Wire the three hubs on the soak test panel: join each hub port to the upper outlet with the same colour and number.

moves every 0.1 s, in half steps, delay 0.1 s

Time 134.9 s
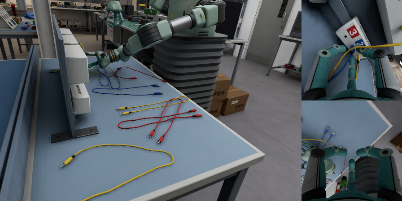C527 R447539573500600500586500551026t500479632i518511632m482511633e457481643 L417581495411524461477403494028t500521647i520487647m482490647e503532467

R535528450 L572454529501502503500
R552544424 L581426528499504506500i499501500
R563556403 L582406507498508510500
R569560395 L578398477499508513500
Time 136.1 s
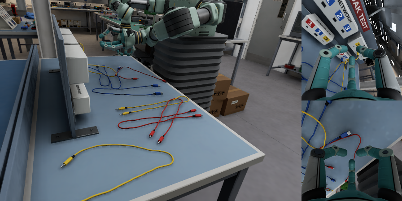C527 R468577540500600500586500551026t500479632i518511632m482511633e445502605 L449544477405511471489401497026t500521647i518489647m482490647e527514434

R501534503
hold
R501504503
L504498502
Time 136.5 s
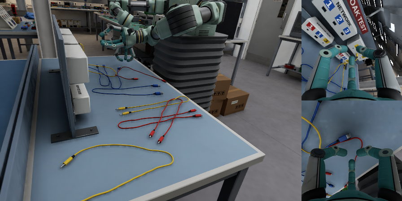C527 R468584541500600500586500551026t500479632i518511632m482511633e445508605 L450542476405510471490401497026t500521647i518489647m482490647e529512432

hold
hold
hold
hold
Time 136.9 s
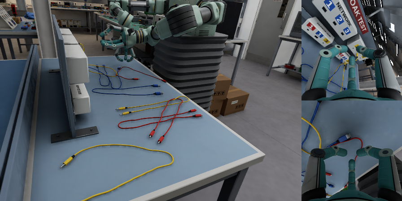C527 R468584541500600500586500551026t500479632i518511632m482511633e445508605 L450542476405510471490401497026t500521647i518489647m482490647e529512432

hold
L501498503
R501496503 L500496504
hold
hold
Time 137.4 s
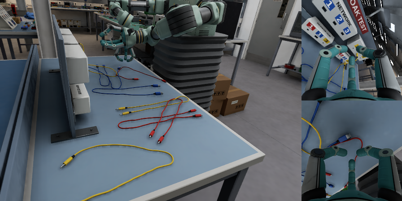C527 R468584541500600500586500551026t500479632i518511632m482511633e445508605 L450543476405510471490401497026t500521647i518489647m482490647e529512432

hold
R500480500
R499460497500504500500
R489428491500528500500
R479408482500558500500
